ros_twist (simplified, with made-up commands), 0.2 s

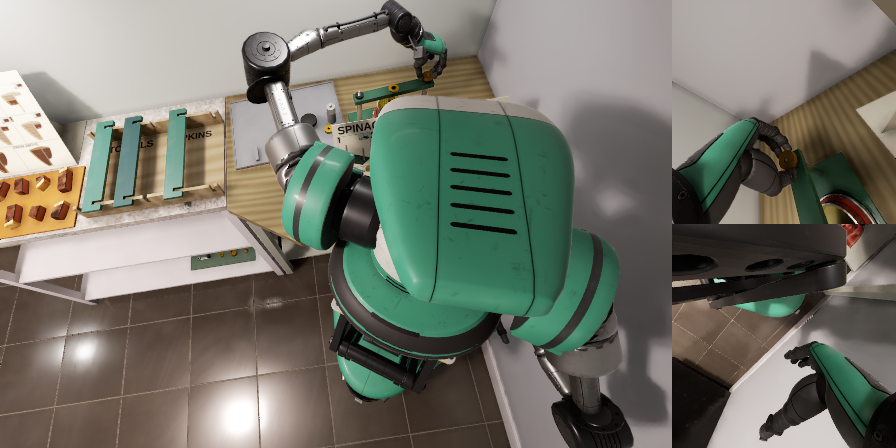R 36 -254 785, -67 -58 -46, 40 23 -89, 96, tips 15 -12 123, 21 106 124, 4 106 125, -13 107 122, -28 104 102. L 572 170 1033, 1 0 -100, -69 72 0, 21, tips 16 -30 124, 24 -66 125, 6 -64 124, -11 -43 56, -22 -41 51. Base. Camera -212 14 1778, 33 24 -91, 43 -90 -8

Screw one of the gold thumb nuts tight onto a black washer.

right_twist: {linear: {x: 0.000, y: 0.000, z: 0.000}, angular: {x: 0.00, y: 0.00, z: 0.00}}
right_gripper: {position: 0.096}
right_thumb: {thumb_x: 0.000, thumb_y: 0.000, thumb_z: 0.000}
right_index: {index_x: 0.000, index_y: 0.000, index_z: 0.000}
right_middle: {middle_x: 0.000, middle_y: 0.000, middle_z: 0.000}
right_ring: {ring_x: 0.000, ring_y: 0.000, ring_z: 0.000}
right_little: {little_x: 0.000, little_y: 0.000, little_z: 0.000}
left_twist: {linear: {x: 0.001, y: -0.003, z: 0.001}, angular: {x: -0.02, y: 0.00, z: -0.76}}
left_gripper: {position: 0.006}
left_thumb: {thumb_x: -0.001, thumb_y: 0.009, thumb_z: 0.005}
left_index: {index_x: 0.000, index_y: 0.000, index_z: 0.000}
left_middle: {middle_x: 0.001, middle_y: -0.005, middle_z: 0.003}
left_ring: {ring_x: -0.003, ring_y: -0.006, ring_z: -0.002}
left_little: {little_x: 0.000, little_y: 0.000, little_z: 0.000}
cmd_vel: {linear: {x: 0.000, y: 0.000}, angular: {z: 0.00}}
